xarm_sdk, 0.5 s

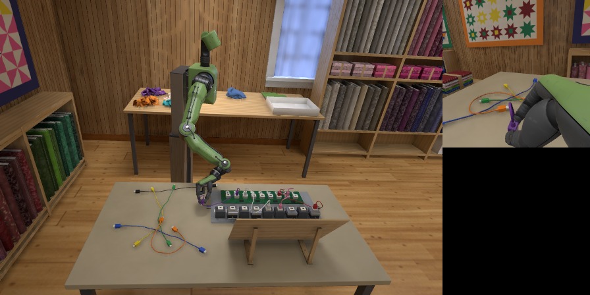R 218 -730 925, 7 -67 -74, -89 -37 25, 2, tips 16 35 124, 16 59 125, 7 45 63, -10 43 56. Base. Camera 438 -1764 1801, -12 87 -47, 98 17 6
arm.set_servo_cartesian([217.9, -730.5, 925.2, 161.3, -38.8, -55.5])
arm.set_gripper_position(18)
arm.move_thumb(15.6, 34.9, 124.3)
arm.move_index(15.7, 59.1, 124.7)
arm.move_middle(6.9, 44.7, 63.1)
arm.move_ring(-9.8, 42.6, 56.2)
base.move(0.0, 0.0, 0.0)

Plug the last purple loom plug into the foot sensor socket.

arm.set_servo_cartesian([298.2, -723.2, 986.9, 177.0, -43.0, -80.3])
arm.set_gripper_position(2)
arm.move_thumb(17.0, 45.0, 121.2)
arm.move_index(16.8, 50.0, 121.7)
arm.move_middle(6.8, 44.7, 63.1)
